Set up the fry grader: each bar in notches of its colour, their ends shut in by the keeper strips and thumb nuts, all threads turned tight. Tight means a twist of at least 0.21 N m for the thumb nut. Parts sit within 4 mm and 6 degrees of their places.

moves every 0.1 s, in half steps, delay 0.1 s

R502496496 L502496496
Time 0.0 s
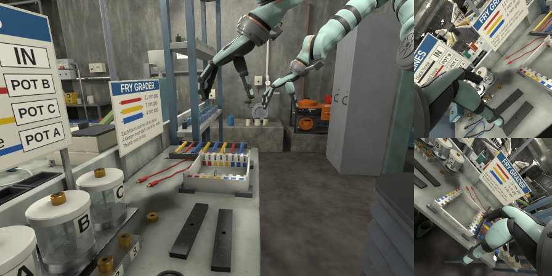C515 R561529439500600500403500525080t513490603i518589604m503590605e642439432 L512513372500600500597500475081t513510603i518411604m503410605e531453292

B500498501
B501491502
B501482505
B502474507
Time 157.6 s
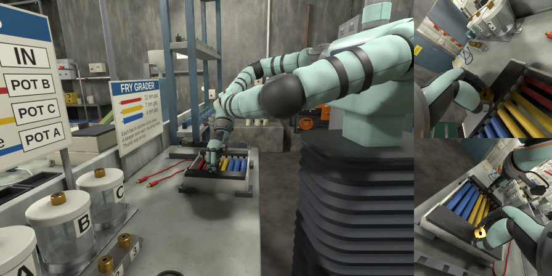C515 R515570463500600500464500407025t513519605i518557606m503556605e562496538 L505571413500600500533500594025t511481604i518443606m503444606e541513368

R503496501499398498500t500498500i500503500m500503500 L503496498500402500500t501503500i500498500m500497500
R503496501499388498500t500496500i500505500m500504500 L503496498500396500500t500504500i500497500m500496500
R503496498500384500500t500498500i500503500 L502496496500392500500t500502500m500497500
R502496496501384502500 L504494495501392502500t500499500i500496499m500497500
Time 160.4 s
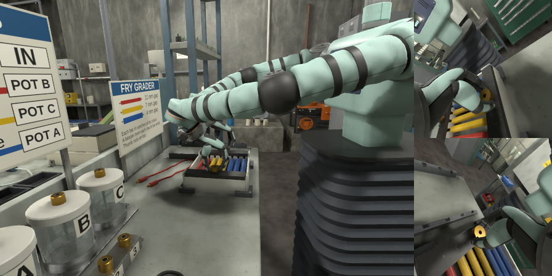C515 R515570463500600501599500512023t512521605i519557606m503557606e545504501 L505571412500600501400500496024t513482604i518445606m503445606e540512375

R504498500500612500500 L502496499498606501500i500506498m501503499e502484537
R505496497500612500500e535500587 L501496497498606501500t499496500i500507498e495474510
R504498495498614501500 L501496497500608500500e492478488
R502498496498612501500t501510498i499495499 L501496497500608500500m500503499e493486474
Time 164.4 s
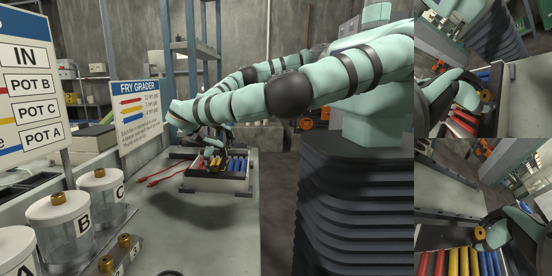C515 R515570463500600500579500562032t513517604i518561605m504562605e544504498 L506571412500600500415500447031t512483605i518439606m503439606e541512360

R504498502500508500500t500504500i500495500m500495500 L502496503500508500500t500501500i500508500m500506500
R503496501500512500500t500499500i500495500m500495500 L503496501500512500500i500502500m500506500
R503496501500522500500t501500500i500499500m500499500 L504498500500522500500i500502499m500506500
R503498501500558500500t501505499i500497499m500499499 L502498499498554501500t501493499i500506498m500501499
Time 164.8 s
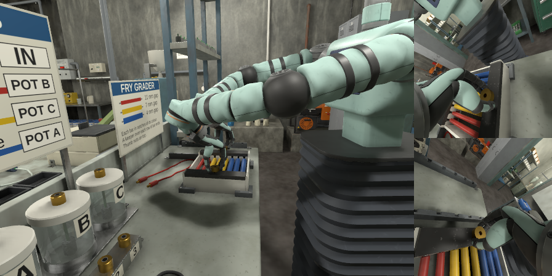C515 R515570463500600500581500558025t512519604i518557606m504557606e544503498 L506571413500600500413500451025t512483605i518445607m503445606e541512362

R503498501500594500500t501508499 L501498497498588501500t501491499i500507498
R503498501498610501500t501509499i500496499m500498499 L499498498498604501500
R504498500498612501500t501505499i500497499 L502496499498608501500m501502499
R503498498500612500500e526502574 L502496499498606501500i499509498
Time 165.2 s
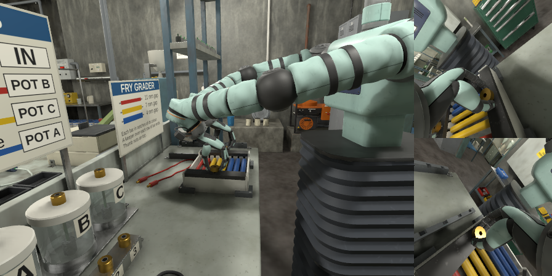C515 R515570463499600500600501498023t513520604i518556605m504557605e545504504 L505571413500600500400500509023t513481605i518445606m503445606e540510378

R502498496500612500500t501505499 L500496500500606500500t500493499e502486522
R502498496498612501500t501506499i499496499 L502496499500606500500e493476497
R501498497498612501500 L501498497500608500500e490480478
R501498497498612501500t500507499 L500498500500608500500t499493498
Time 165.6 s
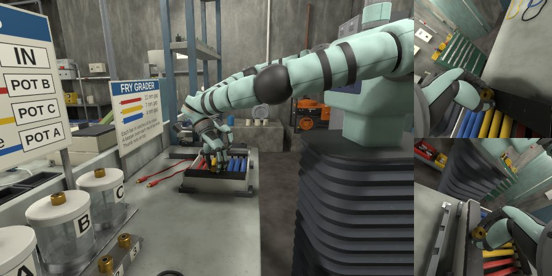C515 R516570463500600501563501422023t513520604i518556605m504556605e552504522 L505571412500600500438500579023t513480605i518445607m503445606e540508382

R501498497498608501500e539468560 L500498500501604502500
R501498497498592501500t500506499 L502498499501588502500
R499498498498576501500 L503498501500572500500
R499498498499568503500e493436497 L501498502502564499500
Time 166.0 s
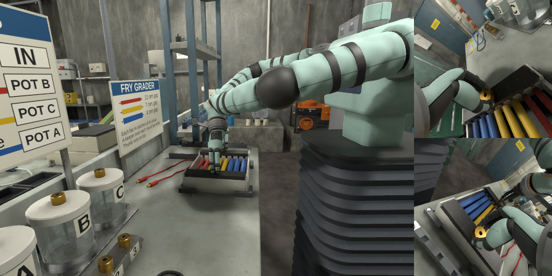C515 R516570463500600501488501401023t513521604i518556605m504556605e560497535 L505571412500600500510500599023t513480604i518445607m504445606e540511372

R501496497498546501500 L501498502503544501500
R502496499498518501500 L503498501501518502500
R500498500500504500500
hold
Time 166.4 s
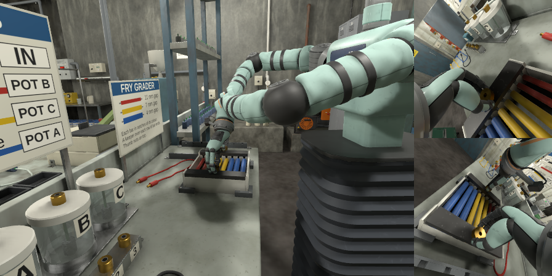C515 R516570463500600500455500411023t513520605i518555605m504556605e559488536 L505571412500600500542500591023t512481604i518445607m504445606e542517366

hold
R502498499503494501500 L503496501502494499500t501494499i499508498
R502498499503484501500t500503500i500499500m500499500 L503496501502484499500t501497499i500504499m500501499
R501498502503458501500t500499500i500501500m500501500e506546506 L503498501500460500500t500501500i500499500m500499500
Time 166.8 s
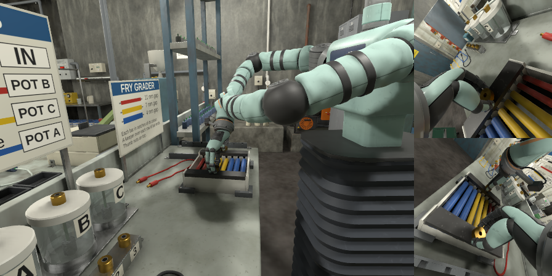C515 R516570463500600500456500410023t513520605i518555605m504556605e559488535 L505571412500600500540500591023t512481604i518445607m504445606e542517366

R501498502501430502500i500501500 L504498500500434500500m500499500
R504498502498412501500t499498500i500502500m500503500 L504496500501418502500t501502500i500498500m500498500
R504498500499398498500t499498500i500501500m500503500 L503496498501406502500t501502500i500498500m500497500
R503498498499388498500t500497500i500502500m500504500e456532431 L503496498500396500500t500504500i500496500m500496500
